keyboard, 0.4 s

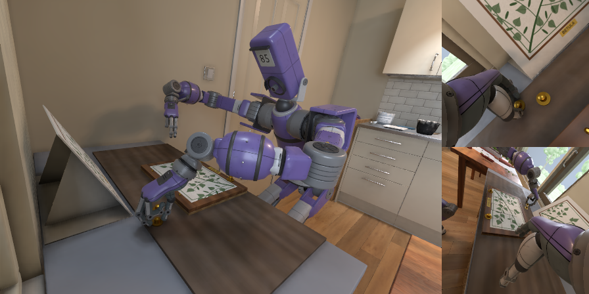R -201 253 975, 1 100 0, 20 0 -98, 96, tips 15 -11 123, 24 105 124, 6 105 125, -10 40 66. L -129 356 466, -1 100 0, 88 1 47, 23, tips 15 -28 124, 23 -66 125, 6 -66 125, -10 -40 66. Base. Camera 383, 3 30 95, 99 -11 0

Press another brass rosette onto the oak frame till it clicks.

L> f1 x6 thumb 0 -5 0 index 0 2 0 middle 0 4 0
